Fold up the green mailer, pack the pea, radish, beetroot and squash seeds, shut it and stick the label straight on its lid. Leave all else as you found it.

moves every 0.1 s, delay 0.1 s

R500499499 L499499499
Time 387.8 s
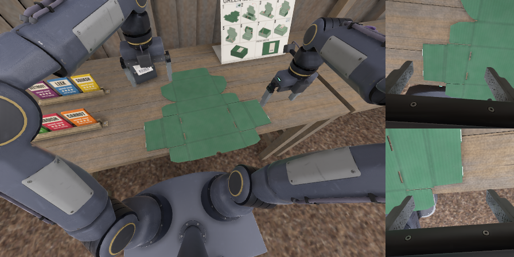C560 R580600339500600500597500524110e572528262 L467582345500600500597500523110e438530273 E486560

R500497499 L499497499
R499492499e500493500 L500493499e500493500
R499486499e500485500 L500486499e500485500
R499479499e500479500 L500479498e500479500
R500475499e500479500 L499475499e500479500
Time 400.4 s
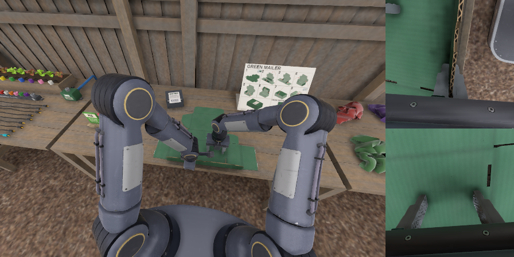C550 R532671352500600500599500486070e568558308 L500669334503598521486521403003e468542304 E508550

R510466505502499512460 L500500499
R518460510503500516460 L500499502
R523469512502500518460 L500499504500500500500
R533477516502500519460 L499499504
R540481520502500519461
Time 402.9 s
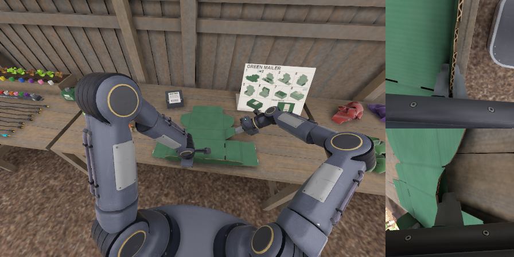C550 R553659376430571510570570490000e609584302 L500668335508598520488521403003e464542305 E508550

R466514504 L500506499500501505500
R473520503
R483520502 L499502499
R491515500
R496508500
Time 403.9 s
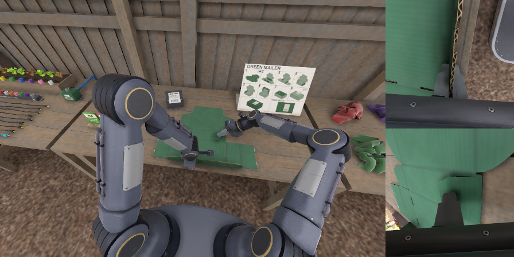C550 R541665378430571510570571490000e606586305 L500669335503598521487521403003e468542305 E508550

R538481492 L499499499
R542491486
R539498478 L499499498
R532500467
R526499458e522489466
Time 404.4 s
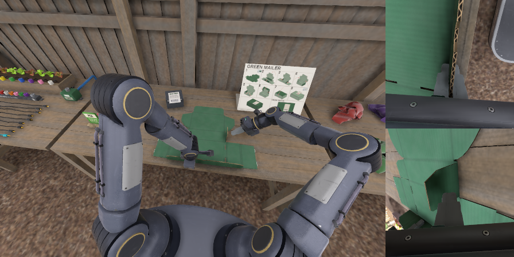C550 R561659371430571510570571490000e615581294 L500669335503598521486521403003e467542304 E508550

R519499450
R513500446
R508499445
R505499444
R503501445
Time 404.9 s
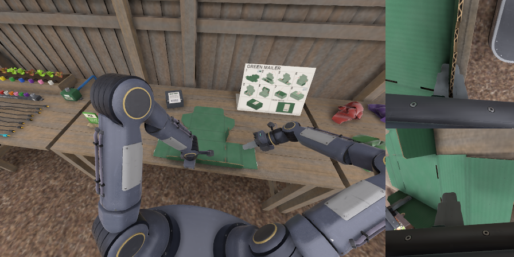C550 R568659348430571511570571490000e622574277 L500669335503598521486521403003e467542305 E508550

R501503445
R496504451
R490505456
R483505468
R477505481e501500496
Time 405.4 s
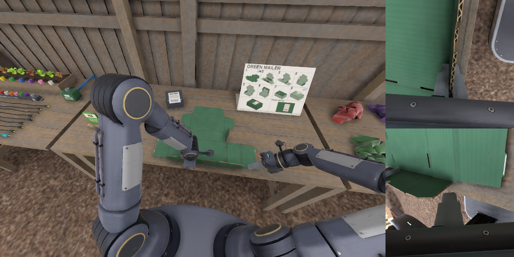C550 R568660322430571511570571490000e623566260 L500669336503598521486521403003e467542305 E508550

R471507497 L499502499
R471508512 L499503499
R484503525
R498496533
R500492536
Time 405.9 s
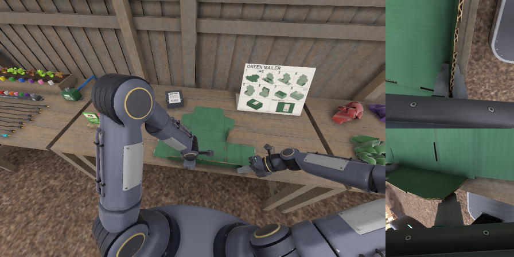C550 R557663324430571510570571490000e623569268 L500669336503598521486521403003e467542305 E508550

R491492535
R480493530 L499502499500501500500
R471495523
R466497513
R462499505
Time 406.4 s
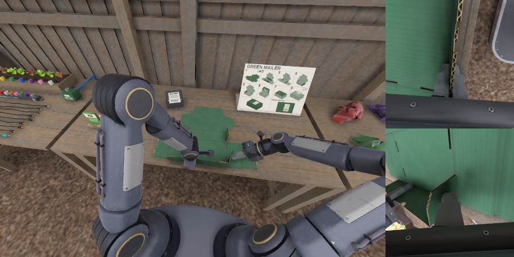C550 R548660339430571510570571490000e618570281 L500669336503598522487522403003e468542305 E508550

R464501493
R468503485
R477503482
R486502485
R494501491
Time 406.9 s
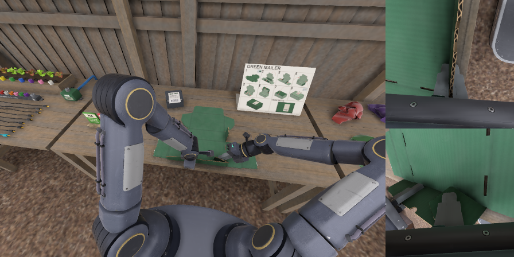C550 R533662335430571510570570490000e615569285 L500669336503598522486522403003e468542304 E508550

hold
hold
hold
R512496511
R525494521
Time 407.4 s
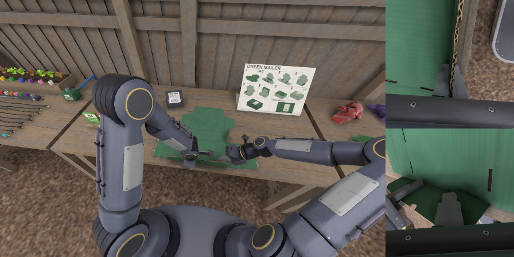C550 R533662334430571510570571490000e615569285 L500669336503598522486522403003e468542304 E508550

R537495518
R541497506
R541498495
R539498489e514502475
R542493492
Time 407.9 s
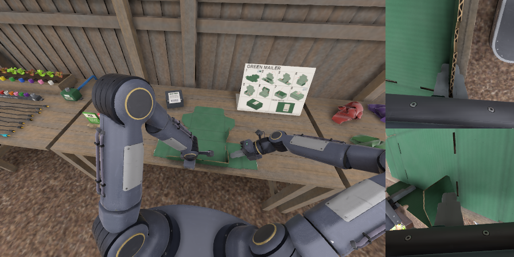C550 R554660338430571510570571490000e621570276 L500669336503598522486522403003e468542305 E508550

R548488498
R553489502
R553497502
R552506502
R548514502
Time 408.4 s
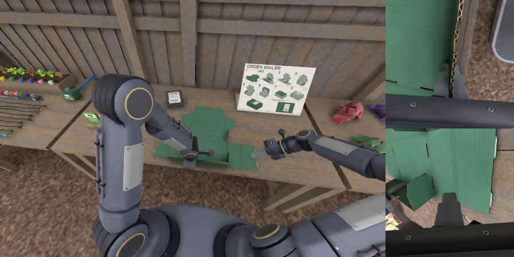C550 R581657338430571510570571490000e625571268 L500669336503598522486522403003e467542305 E508550

R537525502 L499498499499500497500
R523531501 L498494499498500494500
R510522500 L498490499498500492500
R503509499 L498489500499500492500
L499493500499500494500
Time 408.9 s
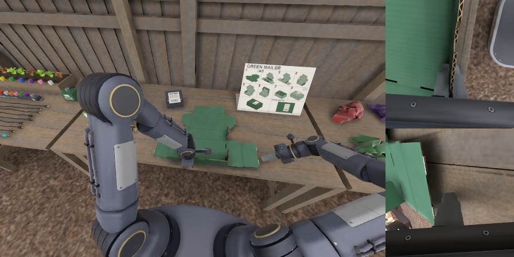C550 R592668339430571510570571490000e628580269 L499666335510597520487521403003e461541304 E508550

L499497499
hold
hold
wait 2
R499498499 L499501498
R498498499
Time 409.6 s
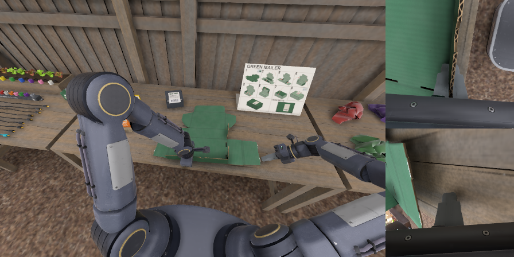C550 R593668339430571510570571490000e628580269 L499665336513597520488522403003e457540304 E508550

hold
L499500498
hold
hold
R488499500
R477500501500501500500
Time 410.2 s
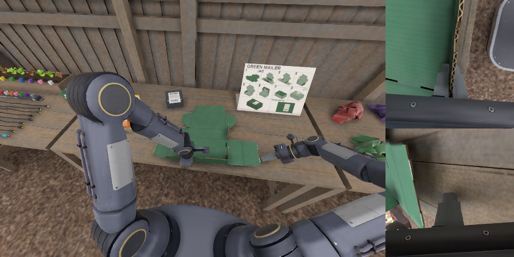C550 R591668339430571510570571490000e628580269 L499665335513597520488522403003e457540304 E508550

R471500501
R474497501
R482483501e496489498
R489468500e494481492 L499501498
R489461500 L500504498500500502500
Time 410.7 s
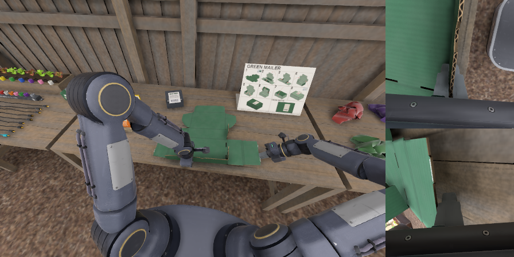C550 R580662339430571511570571489000e626575269 L499665335514597520488522403003e457540304 E508550

R484461502 L500508498500500505500
R477465503 L501510499500500507500
R472468504 L500509499500500508500
R467472504 L500506499
R468477504
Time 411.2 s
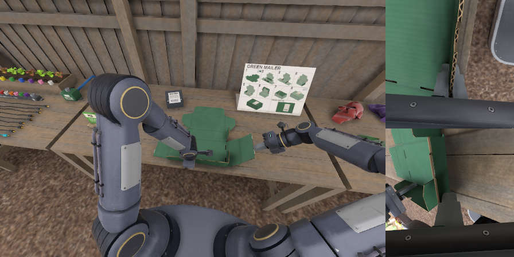C550 R569645341430571511570570489000e619563268 L500669335504598521486521403003e467542305 E508550

R478486502 L498501499500500501500
hold
hold
R499499499
hold
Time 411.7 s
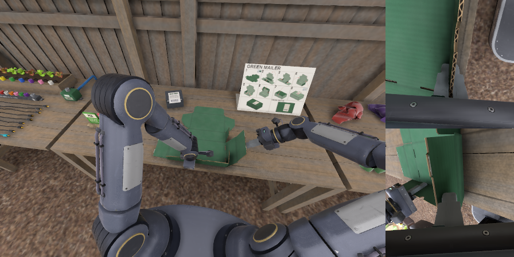C550 R563642342430571511570571489000e617561269 L500669335503598521486522403003e467542304 E508550

R503494496500500500536
R514483489
R519477484502497498500
R510483484505489493500
R496493486509480488500
R483499488512472483500
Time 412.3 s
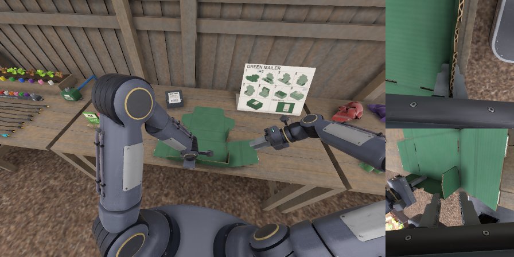C550 R568635337434575508575566499036e614554263 L500669335503598521486522403003e467542305 E508550

R475501488514468480500e486489507
R470501489515468480500
R467502490515467480500
R466503491515468480500
R464505491514469480500
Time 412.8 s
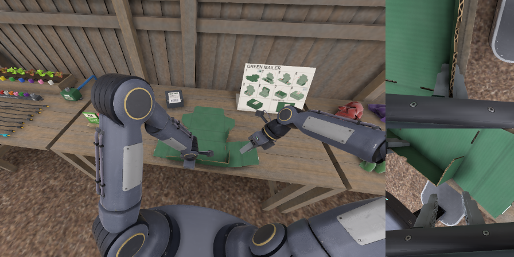C550 R557636332459591499578535552036e607549266 L500669335503598521486522403003e467542304 E508550

R457509490514468480500
R453514490514468480500
R454519491515468481500
R462523493514470482500
R477529497511476486500e474508537
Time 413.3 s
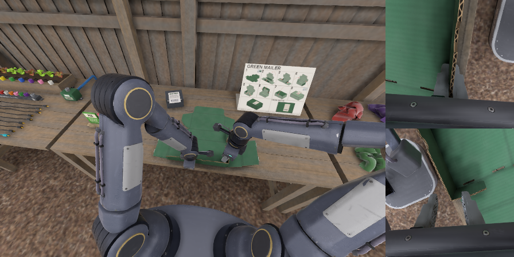C550 R534643327494599512535491593036e590545283 L500669335503598521486522403003e467542304 E508550

R489535502508484490500e481514535
R498542507
R501543509501498499500
R502539508
R501529505501500500464
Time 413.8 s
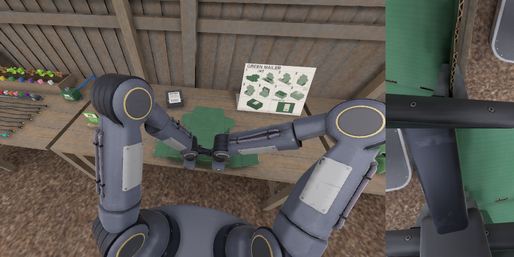C550 R530663329503598520515480597036e583555300 L500669335503598521486521403003e467542304 E508550

R500514502
hold
R500499500500500500500
hold
hold
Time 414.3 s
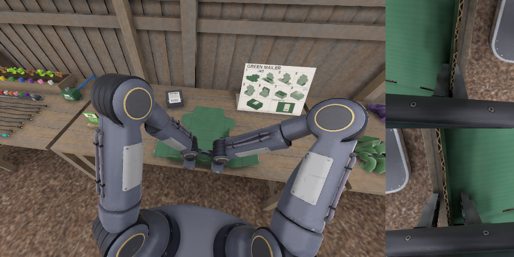C550 R530669330503598521515479597016e582557302 L500669335503598521486522403003e467542304 E508550

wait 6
R501500499
hold
hold
L500501499500500500528
hold
hold
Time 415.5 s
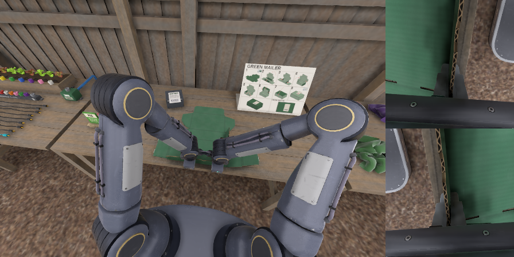C550 R530669330503598521514479597002e582557302 L500669335503598521486522403003e468542304 E508550

hold
hold
hold
L500499499
hold
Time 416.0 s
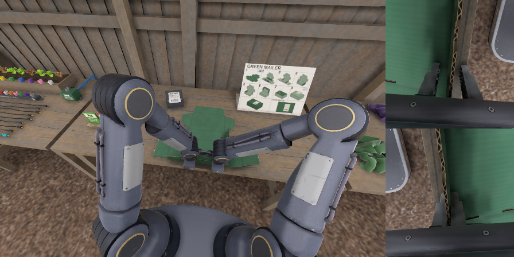C550 R530669330503598521514479597002e582557302 L500669335503598521486521403031e468542304 E508550

L500491498
R499501499 L499472495
R498501499 L498455492
L497451488499501500500
L496458487497497498470
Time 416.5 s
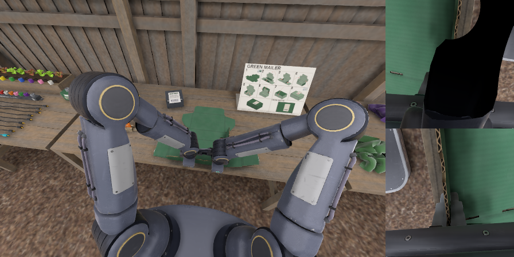C550 R530669330503598521515478597002e582557302 L499656333503598521486522403031e454536296 E508550

L493475489491486494500
L490486491485476490500
L485492492482472487500
L481493492481470486500
L478494493481470486500
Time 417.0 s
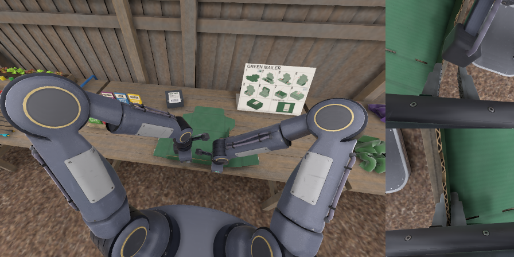C550 R530669330503598521515478597002e582557302 L495646328512599505515504401017e442534291 E508550

L478495494482471486500
L477497495482470486500
L478500497481470487500
L477505499481470487500
L475509500481470486500
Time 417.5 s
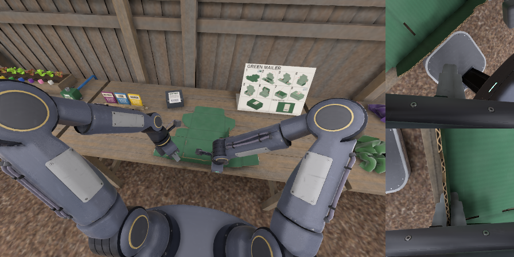C550 R530669331503598521515478597002e582557302 L484645326539591487559464427000e429536288 E508550

L476513499482470486500
L481516500483472487500
L487519501485475489500
L493525505488481492500
L499533513493490496500
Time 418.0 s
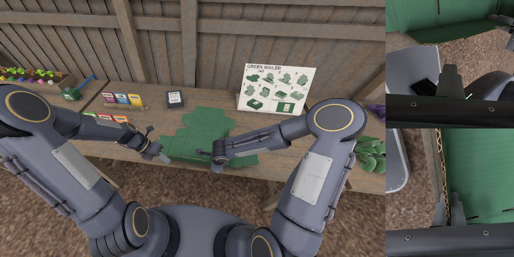C550 R530669330503598521515479597002e582557302 L473653327568573488571431483000e418545296 E508550

R500501499 L503533516498497499500
L503520510
hold
hold
hold
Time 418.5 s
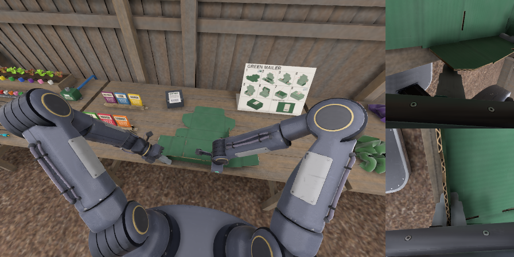C550 R530669330503598521515478597002e582557302 L473664332570571489570429490000e416553305 E508550

hold
hold
L501499500
L502499500
hold
L501499499
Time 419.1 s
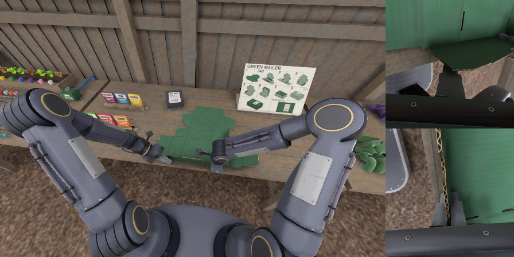C550 R530669330503598521515478596002e582557302 L473664332570571489570429489000e416553305 E508550

hold
L500499500
L499497511
L499494525500501500500
L506492533
L515492534
L525493526
